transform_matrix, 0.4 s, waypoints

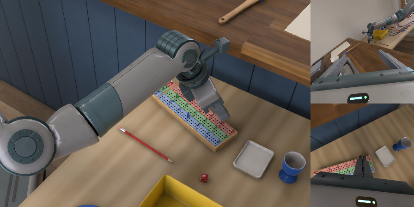R 842 -182 56, 49 9 -87, 19 -98 0, 3. L 660 269 319, 42 -86 -29, -88 -32 -34, 128. Camera 605 -835 797, 7 69 -72, 100 -9 1
right matrix: 0.850 0.188 0.492 0.842 0.162 -0.982 0.095 -0.182 0.501 -0.001 -0.865 0.056; gripper: 0.003
left matrix: -0.198 -0.884 0.423 0.660 -0.397 -0.322 -0.860 0.269 0.896 -0.338 -0.287 0.319; gripper: 0.128

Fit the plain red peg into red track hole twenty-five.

right matrix: 0.849 0.193 0.492 0.843 0.166 -0.981 0.098 -0.182 0.502 -0.002 -0.865 0.048; gripper: 0.000
left matrix: -0.199 -0.884 0.423 0.660 -0.397 -0.322 -0.859 0.268 0.896 -0.339 -0.287 0.319
